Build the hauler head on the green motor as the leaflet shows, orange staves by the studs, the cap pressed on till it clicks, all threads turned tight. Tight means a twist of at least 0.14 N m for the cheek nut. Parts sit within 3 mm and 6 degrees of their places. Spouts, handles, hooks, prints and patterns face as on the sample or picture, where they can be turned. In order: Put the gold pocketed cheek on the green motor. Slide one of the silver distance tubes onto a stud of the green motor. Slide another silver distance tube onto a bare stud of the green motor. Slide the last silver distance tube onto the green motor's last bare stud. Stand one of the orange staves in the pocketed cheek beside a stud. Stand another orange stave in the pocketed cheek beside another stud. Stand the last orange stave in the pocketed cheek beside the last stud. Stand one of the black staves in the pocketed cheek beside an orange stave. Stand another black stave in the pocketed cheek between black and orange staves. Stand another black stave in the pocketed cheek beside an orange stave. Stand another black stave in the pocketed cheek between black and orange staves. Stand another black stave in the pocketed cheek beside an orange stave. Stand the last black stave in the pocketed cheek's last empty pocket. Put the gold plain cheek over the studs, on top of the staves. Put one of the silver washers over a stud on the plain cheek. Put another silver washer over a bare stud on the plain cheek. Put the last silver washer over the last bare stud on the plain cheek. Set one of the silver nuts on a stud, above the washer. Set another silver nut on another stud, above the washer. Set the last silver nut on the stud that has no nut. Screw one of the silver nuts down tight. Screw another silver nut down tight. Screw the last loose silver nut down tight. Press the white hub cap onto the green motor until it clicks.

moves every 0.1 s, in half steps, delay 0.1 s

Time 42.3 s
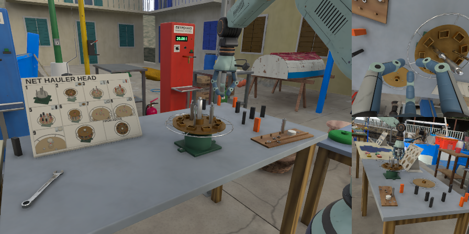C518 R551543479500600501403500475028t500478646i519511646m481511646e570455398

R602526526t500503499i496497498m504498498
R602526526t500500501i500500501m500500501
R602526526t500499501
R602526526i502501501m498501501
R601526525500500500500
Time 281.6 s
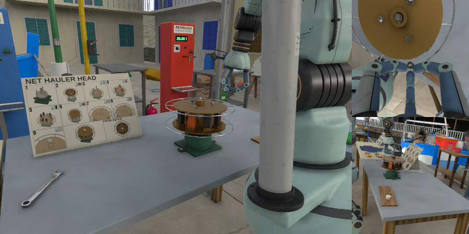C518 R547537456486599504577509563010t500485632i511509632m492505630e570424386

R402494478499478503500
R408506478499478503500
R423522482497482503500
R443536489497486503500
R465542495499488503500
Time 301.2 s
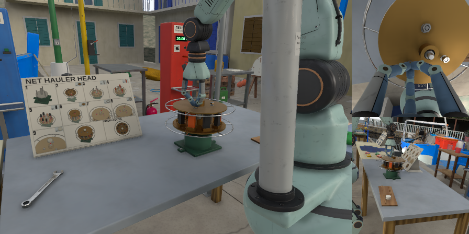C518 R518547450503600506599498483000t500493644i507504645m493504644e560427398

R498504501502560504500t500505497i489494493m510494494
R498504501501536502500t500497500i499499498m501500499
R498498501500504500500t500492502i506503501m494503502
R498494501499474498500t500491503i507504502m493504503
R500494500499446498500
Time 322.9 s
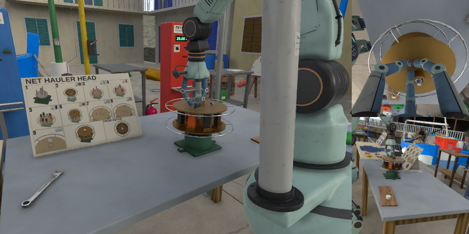C518 R518546450503600506487494599017t500484647i514508647m486508647e560427398

R501506502493500503500
R501512502487500505500
R501512502491502504500
R501508502
hold
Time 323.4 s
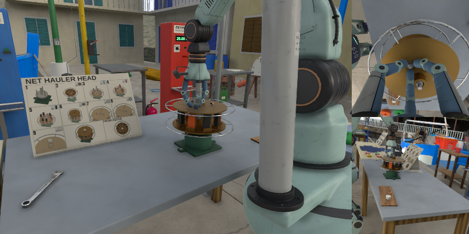C518 R518548450500600500487500599017t500484647i514508647m486508646e559428400

hold
Rt500506500i495497500m504498501
hold
Rt500506500i495497500m505498500
Rt500502499i498499499m503499499
Rt500512493i486492491m514492491
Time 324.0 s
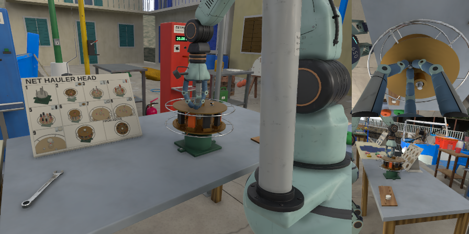C518 R518548450500600500487500599010t500487648i511506648m488507648e559428400

Rt500521487i475486481m525485481
Rt500527482i469482473m531482473
Rt500524484i472484476m528483476
Rt500519487i473485477m527485477
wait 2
R499508498500510500500
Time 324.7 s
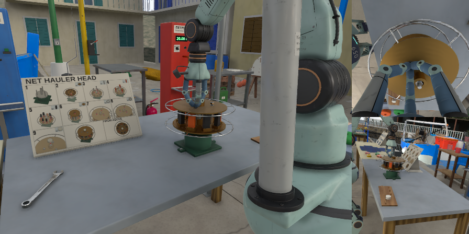C518 R518548450500600500487500599000t500494644i507504645m492504645e559428400

R499512498500522500500
R499512498500534500500
R499512498499540498500
R499512498497542499500
R499512498498544501500
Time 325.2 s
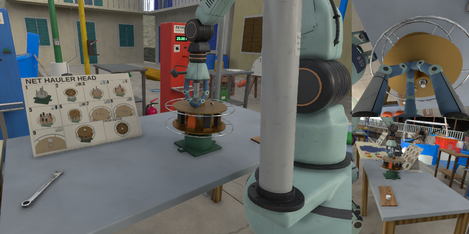C518 R518548450500600501510499600000t500494644i507504645m492504645e559428400

R499512498500544500500
R499512498500544500500
R499512498500544500500
R499512498499542498500
R499512498499532498500
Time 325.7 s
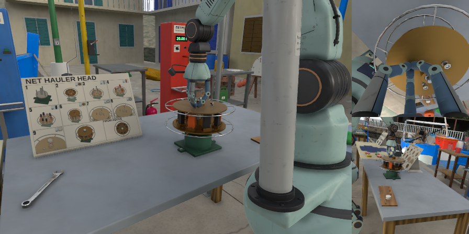C518 R518548450500600501548500588000t500494644i507504645m492504645e559428400

R499512498498522501500
R499512498498516501500
R498500501500496500500
hold
hold
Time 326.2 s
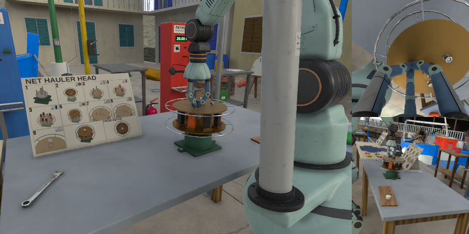C518 R518548450500600500561500580000t500494644i507504645m492504645e559428400

hold
hold
R500498500
R500496500t500512493i481489486m519489486
R500494500t500499499i496498496m505498496
R500488500499500498500t500490503i506503501m495503501
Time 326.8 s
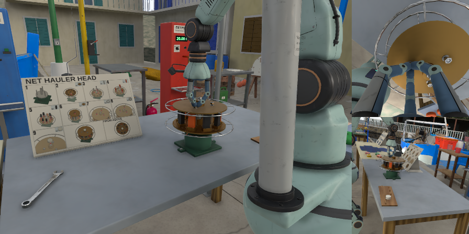C518 R518548450500600500560500580000t500494644i507504645m492504645e559428400

R497478499494492496500t500487504i509505503m492505502
R496472502486482493500m493504503
R487476510490474496500t500497501
R476484521496466500500
R471492540498462501500
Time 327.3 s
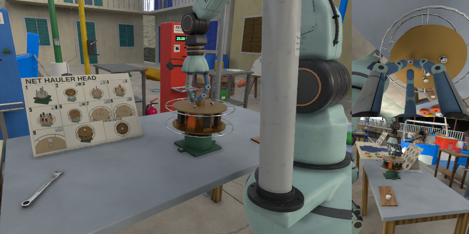C518 R517542451504600495549503587017t500483646i514508647m486508647e559428401

R473498559499462503500
R492502573499464503500
R514504574499462503500
R524506553499462503500
R522506527499460503500
